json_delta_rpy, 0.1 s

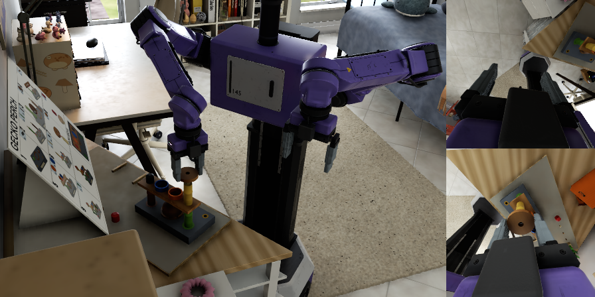R 545 6 234, 0 -1 -100, 86 -51 0, 55. L 492 310 366, -3 0 -100, -1 -100 0, 94. Base. Camera 1389 581 1006, -72 -40 -56, -51 86 3

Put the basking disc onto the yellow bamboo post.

{"right": {"position": {"x": 0.1, "y": 0.2, "z": -5.8}, "grip": 0.52}}
